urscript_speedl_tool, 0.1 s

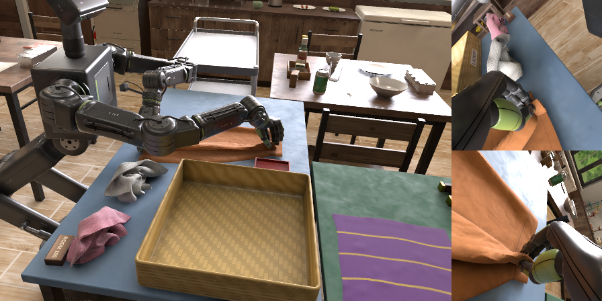R 185 634 1093, 35 94 -2, 30 -9 95, 2, tips 14 41 123, 21 58 126, 3 59 126, -12 52 122, -28 54 109. L -246 635 1048, 0 100 0, 13 0 99, 0, tips 20 -48 121, 20 -62 127, 4 -53 124, -12 -52 122, -28 -54 110. Base. Camera 667, 3 52 85, 100 -5 0

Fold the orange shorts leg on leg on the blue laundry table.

speedl(in_tool([-0.003, -0.020, 0.009, 0.00, 0.00, 0.00]), a=5) # right
rq_move(220) # right
set_thumb([-0.002, -0.028, 0.002]) # right
set_index([0.003, 0.020, -0.001]) # right
set_middle([0.008, 0.019, -0.003]) # right
set_ring([0.000, 0.035, -0.001]) # right
set_little([0.000, 0.010, 0.000]) # right
speedl(in_tool([0.002, -0.020, -0.001, 0.00, 0.00, 0.00]), a=5) # left
rq_move(222) # left
set_thumb([-0.006, 0.035, 0.002]) # left
set_index([0.005, -0.030, 0.002]) # left
set_middle([-0.001, -0.021, 0.006]) # left
set_ring([-0.002, 0.000, -0.011]) # left
set_little([0.000, 0.000, 0.000]) # left
set_base([0.000, 0.000, 0.00])
